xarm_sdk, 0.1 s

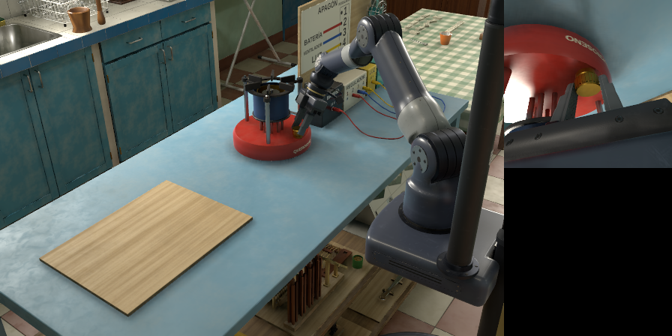R 606 -235 86, 23 41 -88, -86 51 1, 35. Base. Camera -326 1210 970, 53 -68 -51, -80 -60 -4
arm.set_servo_cartesian([605.7, -234.5, 85.6, 179.2, 27.9, -121.4])
arm.set_gripper_position(272)
base.move(0.0, 0.0, 0.0)

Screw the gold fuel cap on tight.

arm.set_servo_cartesian([605.2, -233.8, 85.4, 179.4, 28.1, -136.8])
arm.set_gripper_position(4)
base.move(0.1, 0.1, 0.0)
